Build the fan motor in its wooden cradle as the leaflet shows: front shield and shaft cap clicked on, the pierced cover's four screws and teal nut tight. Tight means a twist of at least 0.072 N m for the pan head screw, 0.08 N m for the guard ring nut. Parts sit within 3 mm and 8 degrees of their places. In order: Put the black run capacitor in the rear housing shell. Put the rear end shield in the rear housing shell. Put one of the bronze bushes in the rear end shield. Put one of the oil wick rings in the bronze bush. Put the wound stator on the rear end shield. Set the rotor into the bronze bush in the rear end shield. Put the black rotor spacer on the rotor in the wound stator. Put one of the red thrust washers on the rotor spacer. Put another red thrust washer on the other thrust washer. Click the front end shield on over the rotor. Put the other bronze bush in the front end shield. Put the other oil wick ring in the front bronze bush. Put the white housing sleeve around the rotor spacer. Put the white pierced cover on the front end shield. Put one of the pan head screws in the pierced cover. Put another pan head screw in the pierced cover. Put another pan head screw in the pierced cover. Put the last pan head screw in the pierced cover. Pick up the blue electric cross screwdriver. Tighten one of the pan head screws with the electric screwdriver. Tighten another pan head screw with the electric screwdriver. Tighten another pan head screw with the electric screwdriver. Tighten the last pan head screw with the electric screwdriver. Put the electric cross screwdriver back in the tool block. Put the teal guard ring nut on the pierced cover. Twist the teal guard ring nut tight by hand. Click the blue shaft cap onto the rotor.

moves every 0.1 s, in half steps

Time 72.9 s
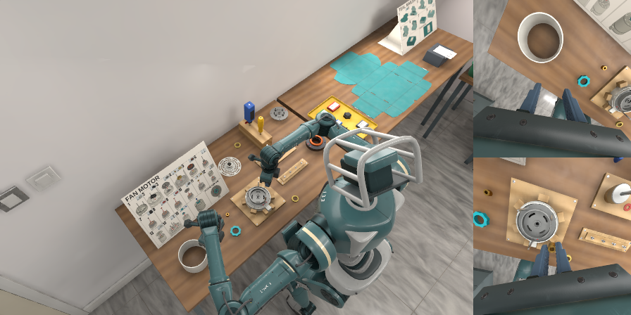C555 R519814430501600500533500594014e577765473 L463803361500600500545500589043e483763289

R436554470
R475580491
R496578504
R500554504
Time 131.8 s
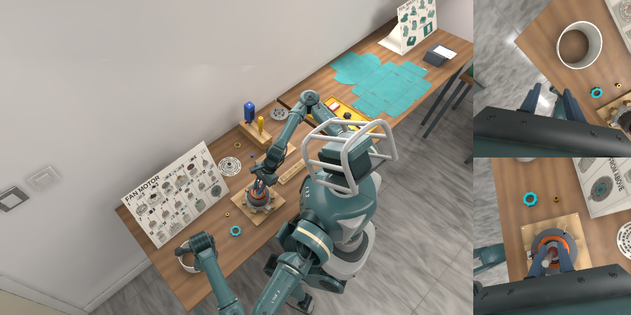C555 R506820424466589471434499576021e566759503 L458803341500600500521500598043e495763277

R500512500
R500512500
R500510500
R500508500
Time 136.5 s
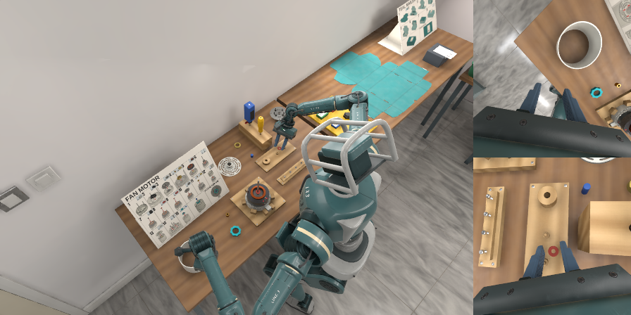C555 R538840499475589463417500556031e624769510 L458803341500600500521500598043e495763277

R500516500
R498508500
hold
R500502500
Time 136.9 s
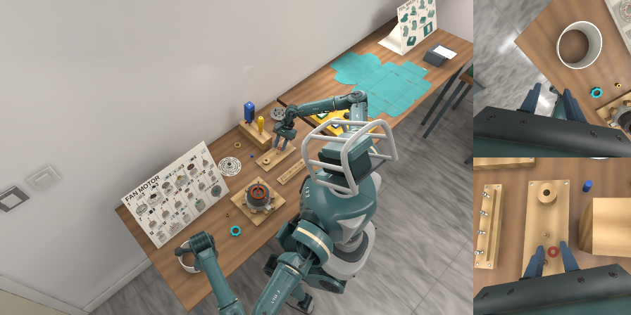C555 R538842499475590463417500556031e623768510 L458803341500600500521500598043e495763277

R500502500500500500497
hold
R498502502500500500497
hold
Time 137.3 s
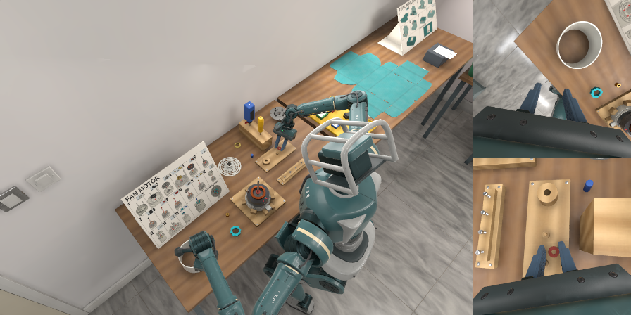C555 R538842499475589463417501556025e623768510 L458803341500600500521500598043e495763277

R498502502502500500497
hold
R500502500500500500497
hold
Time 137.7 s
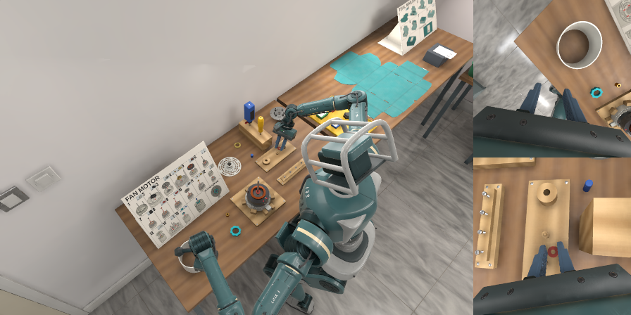C555 R538842499476590463417501556021e623768510 L458803341500600500521500598043e495763277

hold
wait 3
R500482500
R498460494
R488434473
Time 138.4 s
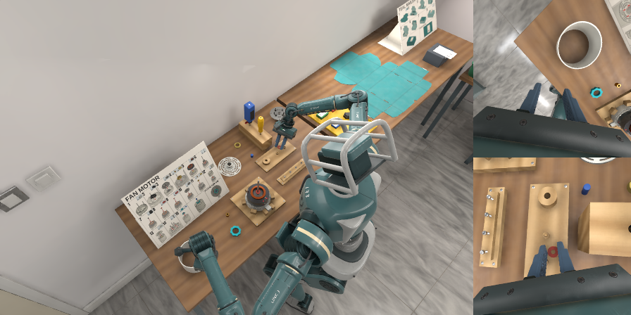C555 R538838499476590463417500556021e623767510 L458803341500600500521500598043e495763277

R479420445
R470414424
R465420410
R463426404
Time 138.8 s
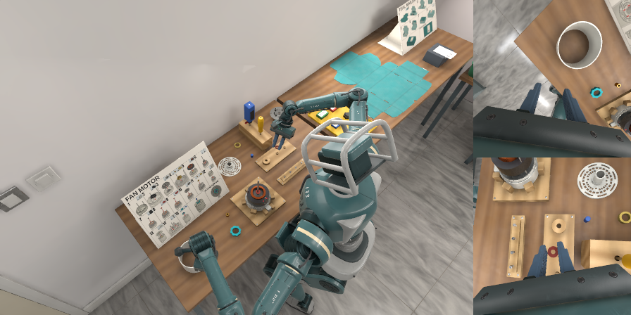C555 R533823487475590464417500556021e621764511 L458803341500600500521500598043e495763277

R462428402e444476509 Le500500502
R462430398e434470508
R460432396
R458438396
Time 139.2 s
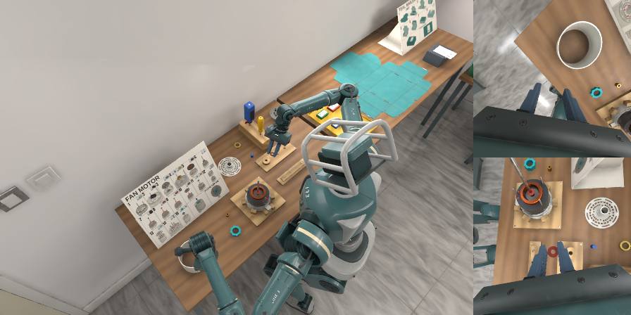C555 R524806463475590464417500556021e607759513 L458803341500600500521500598043e495764277

R458440396
R458444394
R458448394e396454474
R458460396500500500500
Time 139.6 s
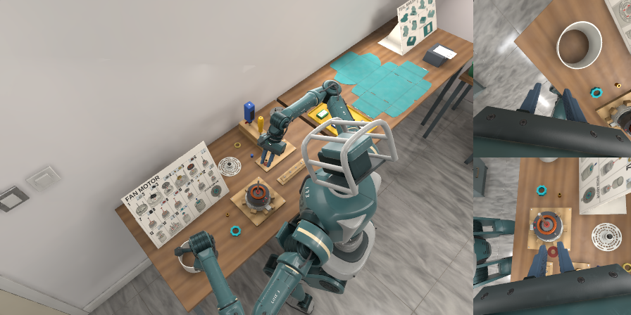C555 R515794441475590464417500556021e586751510 L458803341500600500521500598043e495764277

R463474404
R477502439
R491524474
R498524496
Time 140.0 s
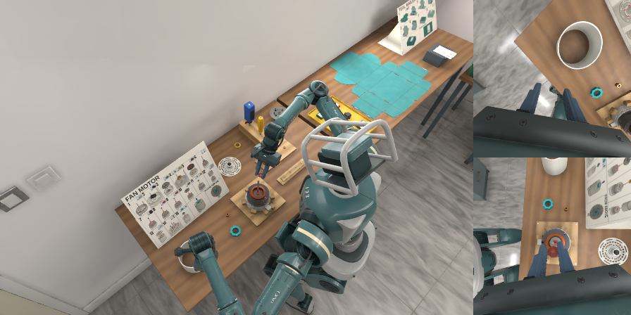C555 R509793427476590464417500556021e572747505 L458803341500600500521500598043e495763277

R500510500
hold
hold
hold
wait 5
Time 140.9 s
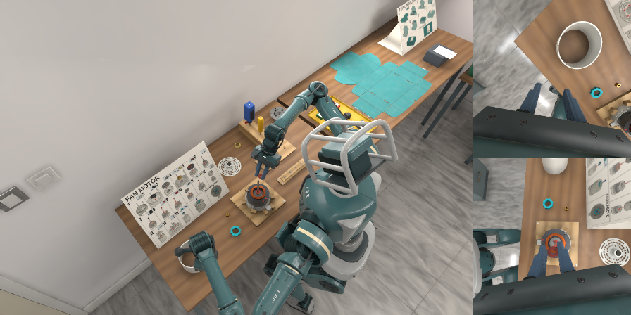C555 R509795427475590464417500556021e572748505 L458803341500600500521500598043e495763277

R498502496
R496504494
R494506492
R494504492
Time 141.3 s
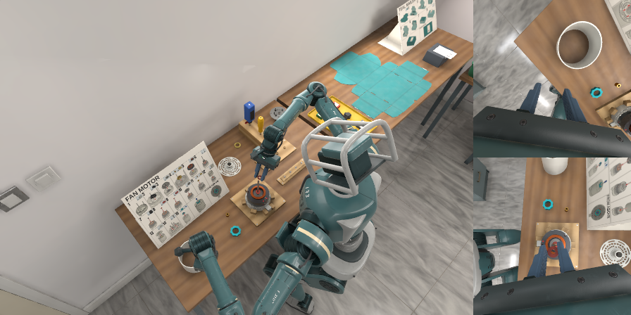C555 R508795426475590464417500556021e571748504 L458803341500600500521500598043e495763277

R494504492
R494504492
R494506492
R496506494
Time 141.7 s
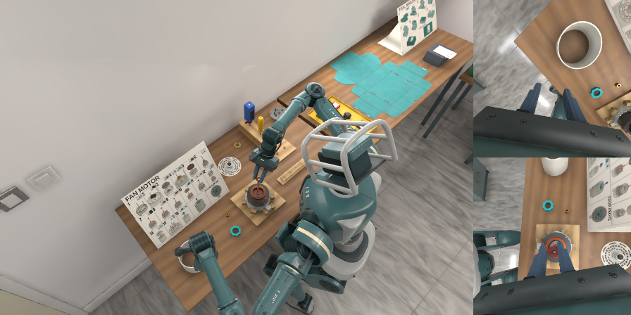C555 R507796424475590464417500556021e569749503 L458803341500600500521500598043e495763277

R498508496
R498510498
R498510500
R500510500
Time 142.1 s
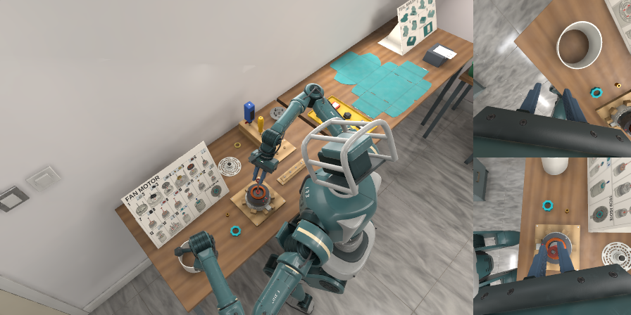C555 R507798424475590464417500556021e568749503 L458803341500600500521500598043e495763277

R500510500
R500510500
hold
R500502500
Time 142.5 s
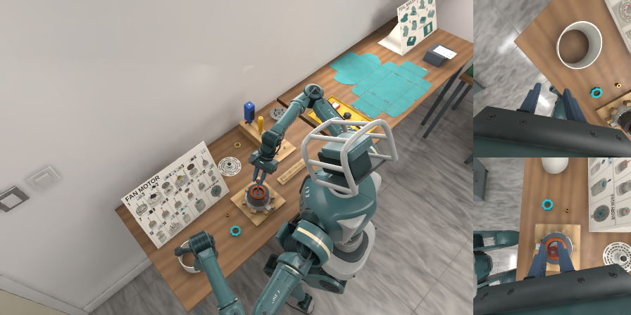C555 R507800424475590464417500556021e568750503 L458803341500600500521500598043e495763277

hold
hold
R500516500
R500532500
R500540500498500500500
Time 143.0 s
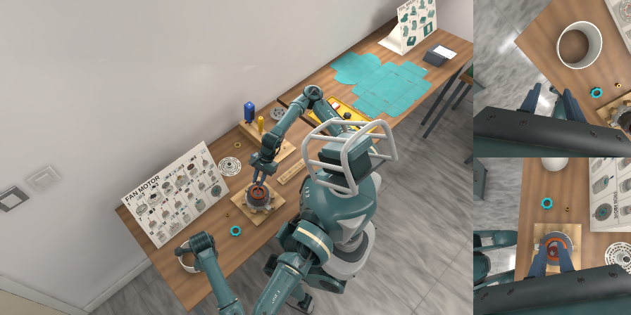C555 R507804424475590464417500556021e568752503 L458803341500600500521500598043e495763277

R500542500
R500542502
R500542502e500514502
R500538500
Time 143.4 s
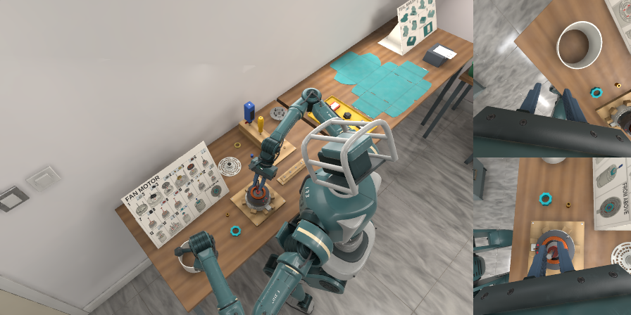C555 R507813424475590463417500556021e568757504 L458803341500600500521500598043e495764277

R500530500
R500518500
hold
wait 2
R500502500
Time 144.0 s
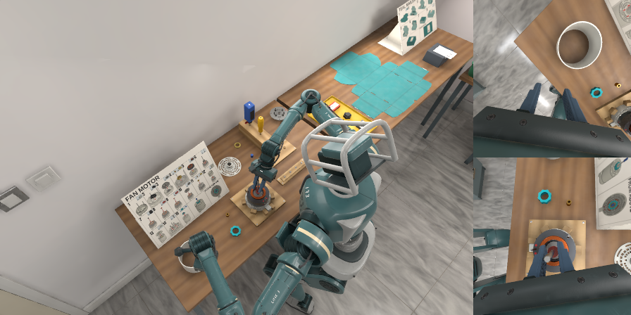C555 R507816424475589463417500556021e567758504 L458803341500600500521500598043e495764277

R500508500
R500512500
R500512500
R500510500
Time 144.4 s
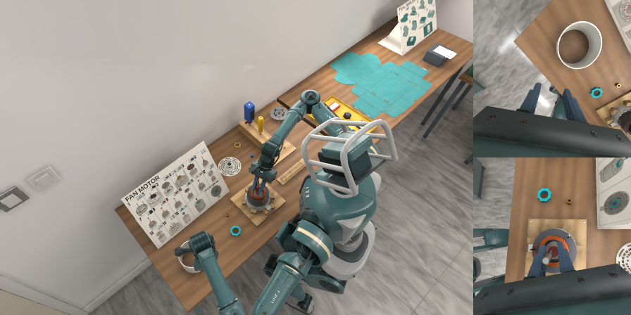C555 R507818424475590463417500556021e567759504 L458803341500600500521500598043e495764277

R500512500
R500512500
R500512500
R500512500
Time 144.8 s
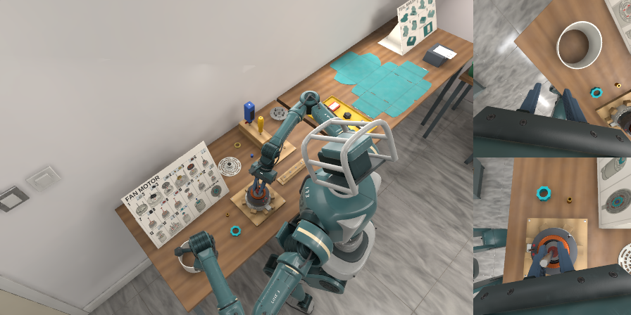C555 R507821424475589463417500556021e567761504 L458803341500600500521500598043e495764277

R500510502
R500508502
hold
hold
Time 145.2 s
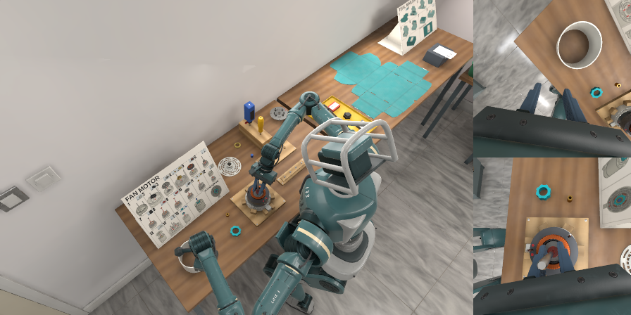C555 R507822424475589463417500556021e567762504 L458803341500600500521500598043e495764277

R500502500502500500505
hold
hold
hold
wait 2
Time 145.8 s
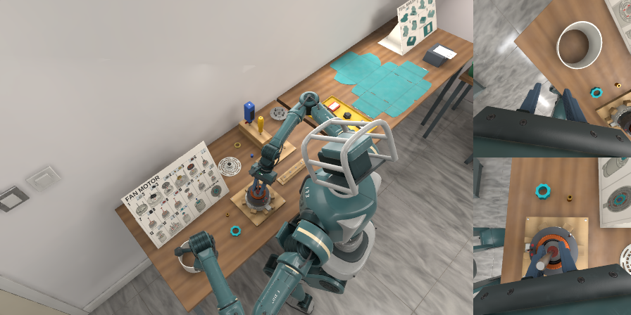C555 R507822424475590464417500556026e567762503 L458803341500600500521500598043e495764277

R500478500
R500452500
R500420500
R500398500500500500540
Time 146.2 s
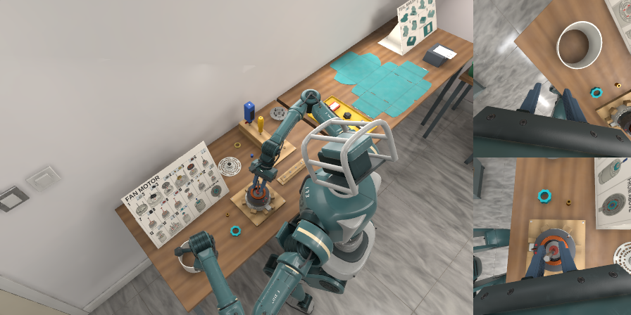C555 R507813424475590464417500556026e567757504 L458803341500600500521500598043e495764277

R502384508500500500540e514440499
R505388522500500498540e526442505
R515420561502502498540
R526458603506504496537
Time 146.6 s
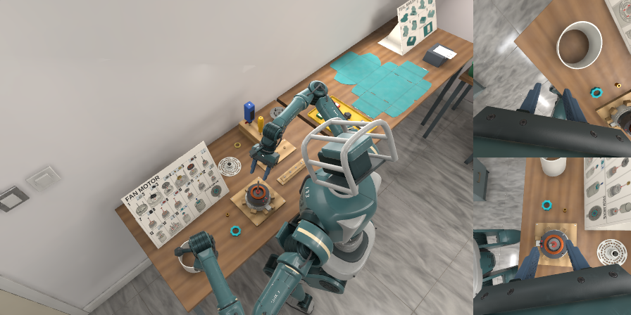C555 R508793428475590464417500556052e574747505 L458803341500600500521500598043e495764277

R533482626508504496500
R533490628508504494500
R533498628508504494500
R531504630510504491500e575508514
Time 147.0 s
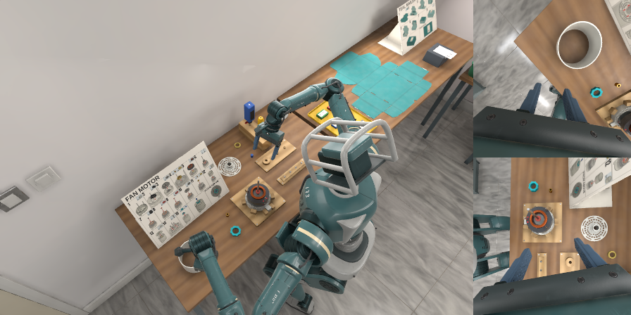C555 R515788457478593470419500559084e592749511 L458803341500600500521500598043e495764277

R534508632512506491500
R534508632512506491500
R534512632512506491500
R534516632512506491500
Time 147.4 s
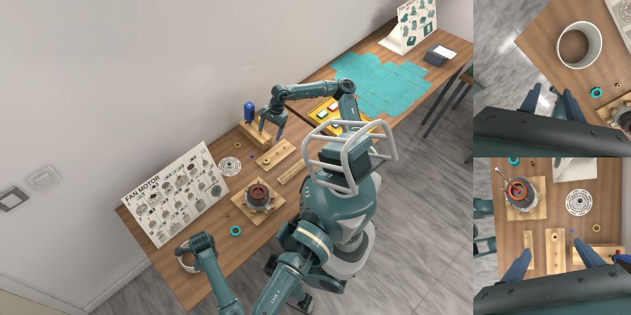C555 R522790484482596477422500562084e605752512 L458803341500600500521500598043e495764277

R533518630512506491500
R533520630512506491500e526502499
R533526630511506489500
R533528630513508489500
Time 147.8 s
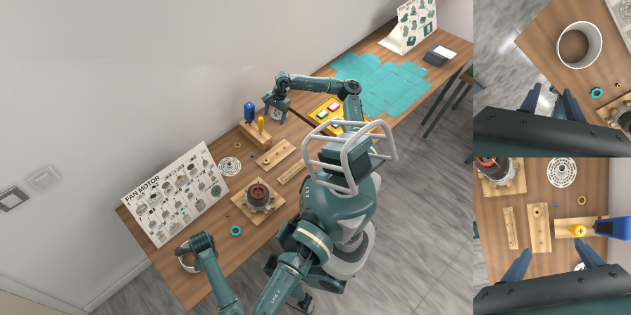C555 R529793511488598485424500565084e610753512 L458803341500600500521500598043e495764277

R533534630512508491500
R531538626512506491500
R531546624512506491500
R529552621512504491500
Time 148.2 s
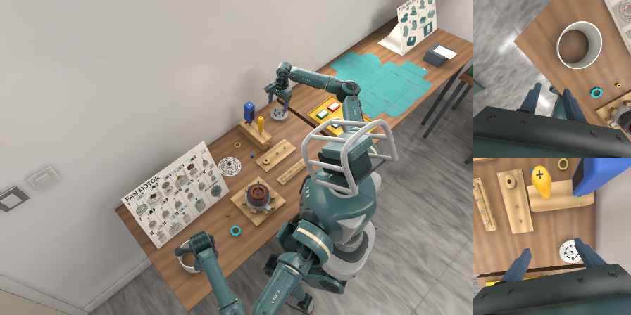C555 R536801538493599492427501569084e609755512 L458803341500600500521500598043e495764277

R529566615510504491500
R526578607510506491500
R521590583510504493500
R513596559510502495500
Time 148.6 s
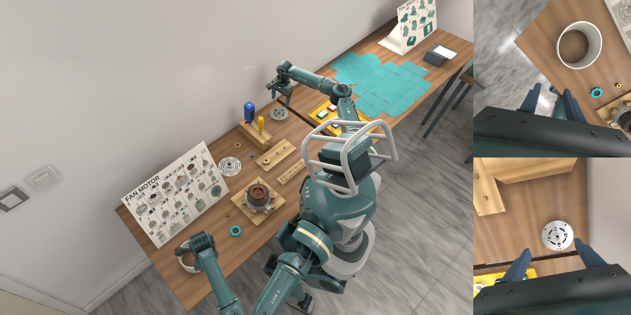C555 R542816559499600497430501571084e602760513 L458803341500600500521500598043e495764277

R508580532506502496500e478522499
R501558512504502498500
R498530502
R498512500
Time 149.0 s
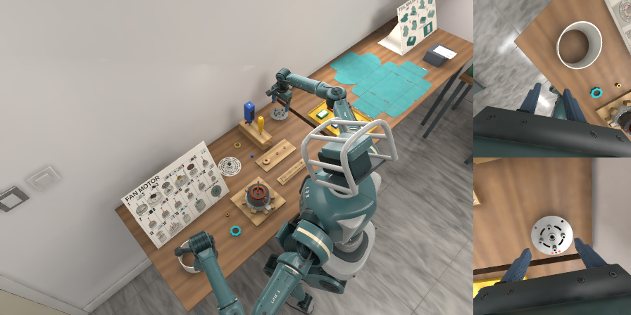C555 R543829563500600500430501572084e599764513 L458803341500600500521500598043e495764277

hold
hold
hold
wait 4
R500520498500498498500
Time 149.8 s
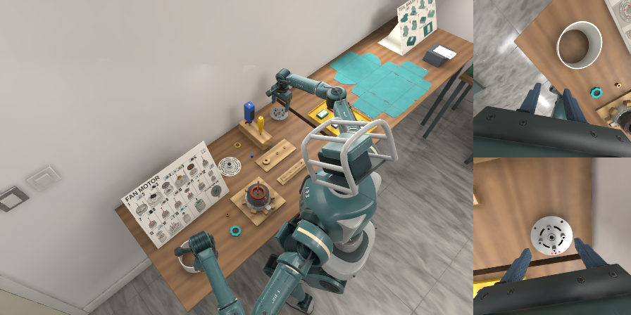C555 R543829563500600500430500572084e599764513 L458803341500600500521500598043e495764277

R498538498
R498544498
R500536500
R500526500
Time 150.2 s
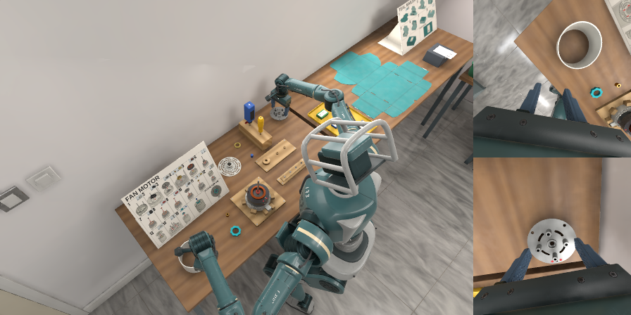C555 R543838562501600500430501571084e597767512 L458803341500600500521500598043e495764277

R500514500
R500506500
hold
hold
R500500500502500500460
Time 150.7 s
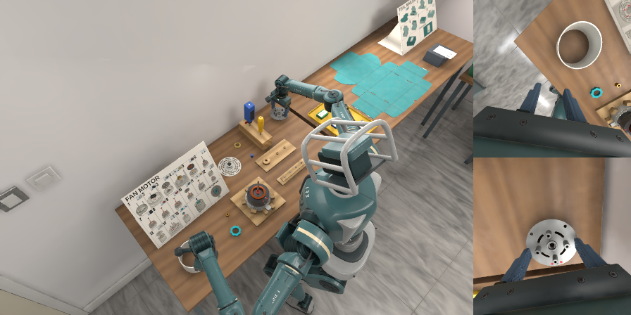C555 R543839562501600500430501571084e597768512 L458803341500600500521500598043e495764277

R500500500502500500460
R500500500500500500460
R500500500498500500460
R498500500500500500490
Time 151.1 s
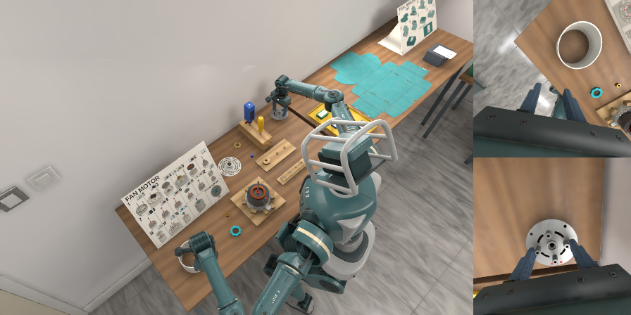C555 R543839562501600500430501571065e597768512 L458803341500600500521500598043e495764277

R498500500500500500490
R500500500500500500490
hold
hold
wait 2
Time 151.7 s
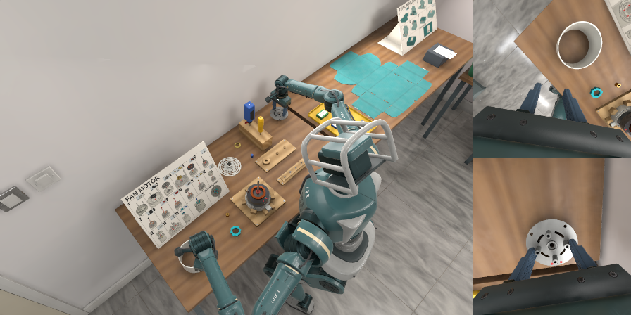C555 R543839563501600501430500571065e597768512 L458803341500600500521500598043e495764277

R500478498
R500454496500502500500
R498424492500510500500
R495404482498518500500
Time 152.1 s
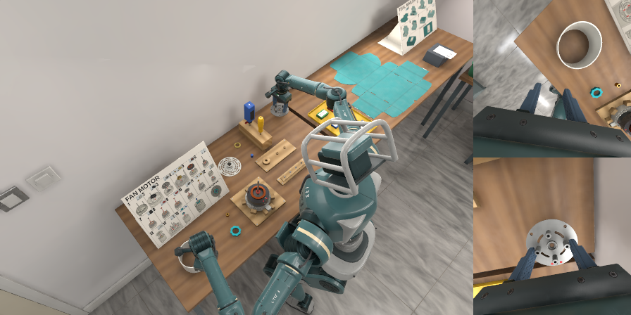C555 R542828561501600501433500574065e599764513 L458803341500600500521500598043e495764277

R490390467498524500500
R489390449498526500500
R484396431500530500500
R481406419500532500500
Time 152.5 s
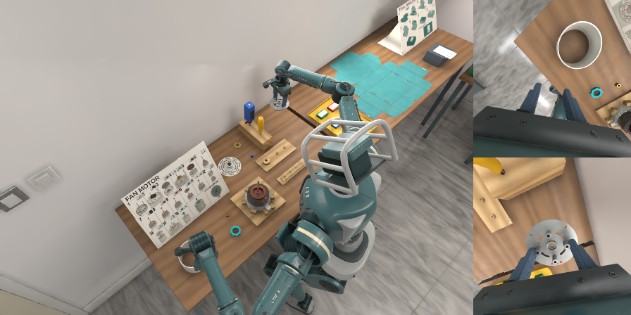C555 R539805550501600501450500586065e605756513 L458803341500600500521500598043e495764277

R477418407498534500500e512466497
R474426397496538500500
R472436391498538498500
R471444385498538498500
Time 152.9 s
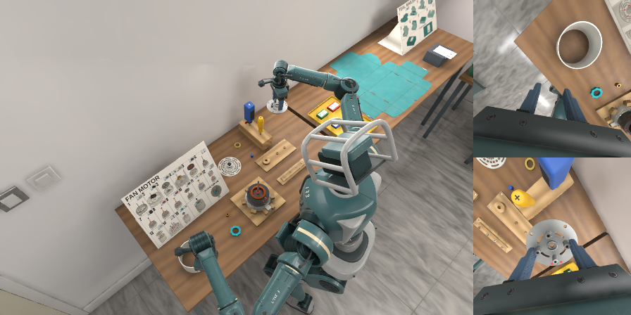C555 R534790529501600501475500597065e607750512 L458803341500600500521500598043e495764277

R469452382498540500500
R469458380498542500500
R469464378498542500500
R469470378498542500500e463470492
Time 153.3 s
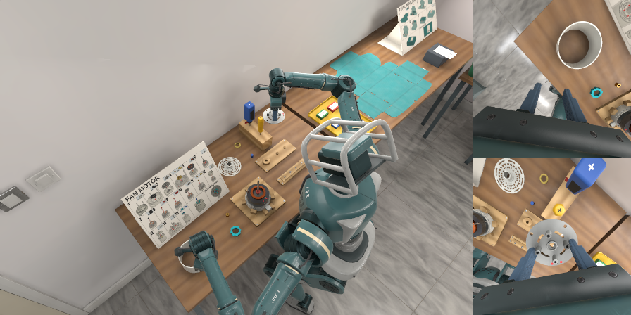C555 R528782504500600500505500600065e602746511 L458803341500600500521500598043e495764277

R469476376498542500500e453466489
R467480376498540500500e445466485
R467484374498540500500e435466480
R467488374498540498500e433464476
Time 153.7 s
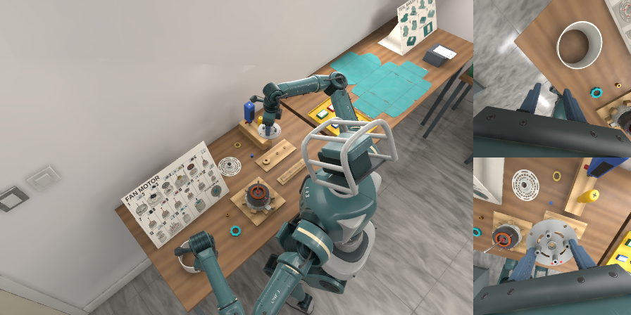C555 R521778478500600500534500594065e591739508 L458803341500600500521500598043e495763277

R469494376498538500500
R469500376500536500500
R469506376500536500500
R467510376498534500500
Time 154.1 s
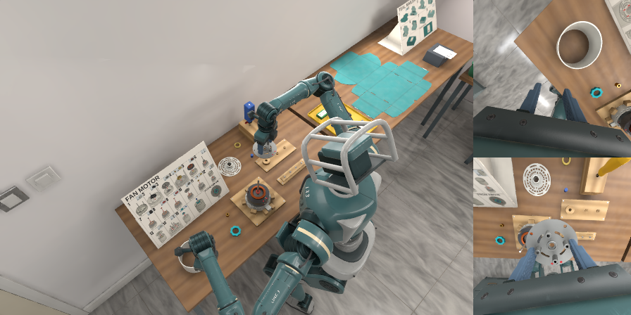C555 R515778451500600501557499582065e575732501 L458803341500600500521500598043e495763277

R467518376498532500500
R469528384498530500500e424478436
R474548401500526500500
R480562425500520500500
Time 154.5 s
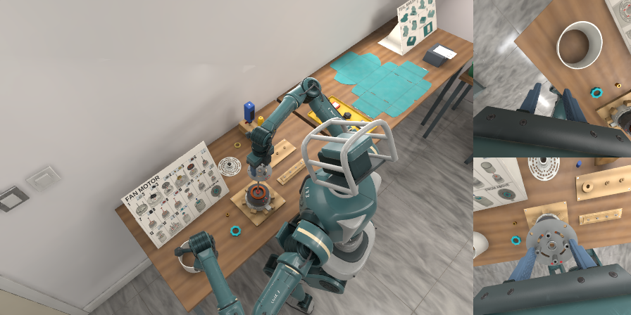C555 R509786429501600501572499569065e559728488 L458803341500600500521500598043e495764277

R490560461
R495548488498504502500
R500528500
hold
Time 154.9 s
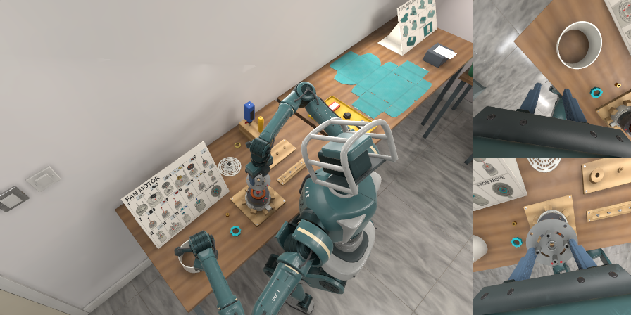C555 R508795425500600500575500567065e554731486 L458803341500600500521500598043e495763277

hold
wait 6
R500500500
R498504502502500498500
R498510502
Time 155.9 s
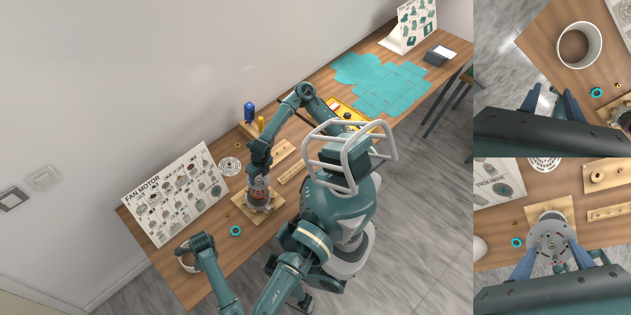C555 R508795425500600500575500567065e554731486 L458803341500600500521500598043e495764277

R500510500
R502510500
R502510500
R500508500
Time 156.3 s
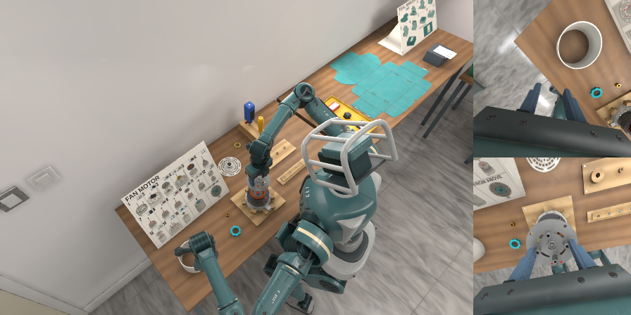C555 R508797426501600501574499567065e553732486 L458803341500600500521500598043e495764277

hold
hold
hold
R500516500
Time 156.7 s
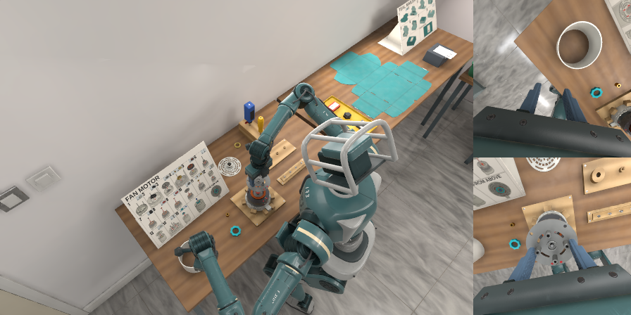C555 R508798426501600501575499567065e553732486 L458803341500600500521500598043e495764277

R500534500
R500542500
R500542500
R500544500
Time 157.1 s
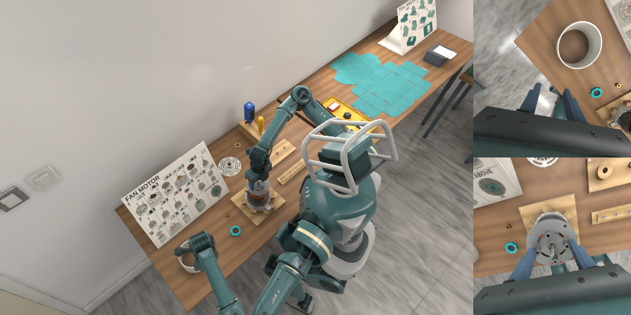C555 R508807426501600501575499567065e551736486 L458803341500600500521500598043e495764277

R500544500
R500538500
R500530502
R500520500
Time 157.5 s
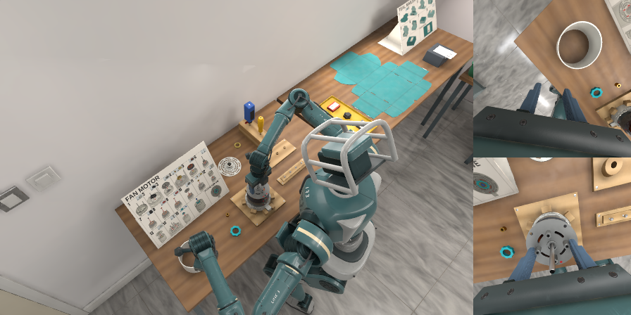C555 R508815426501600501574499567065e549740486 L458803341500600500521500598043e495764277

R500510500
R500504500502500500500
hold
hold
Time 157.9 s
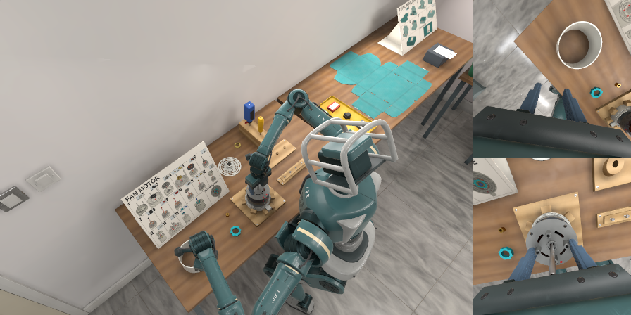C555 R508815426501600501574498567065e549741486 L458803341500600500521500598043e495764277

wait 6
R500500500
R500504498498502498500
R502510498
R502512498
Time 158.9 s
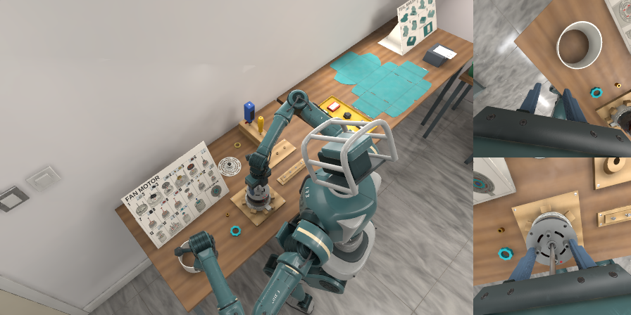C555 R508816425502600500575498566065e549742486 L458803341500600500521500598043e495764277

R500512498
R500510500
R500510500
R500510500
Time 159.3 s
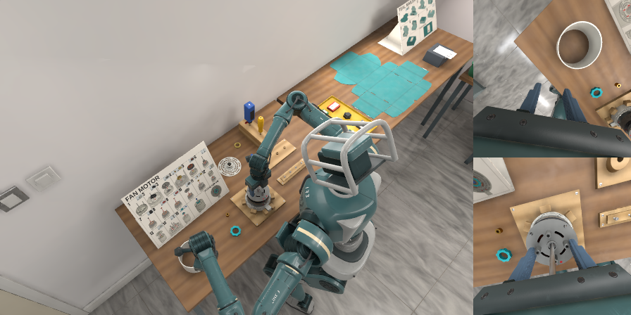C555 R508819425502600500575499566065e548743486 L458803341500600500521500598043e495764277

R500510500
hold
R500500500
hold
hold
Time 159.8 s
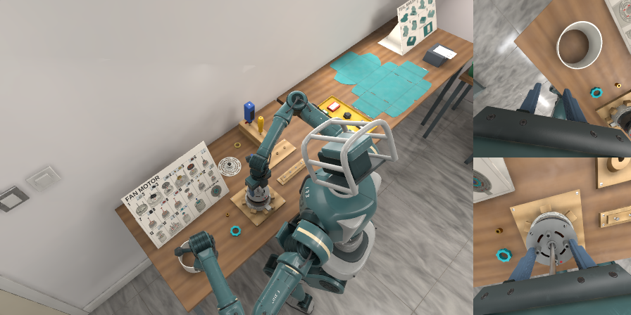C555 R508819425501600500575499566065e548743486 L458803341500600500521500598043e495764277

hold
R500500500
hold
R500500500500500500510
R500500500500500500506
hold
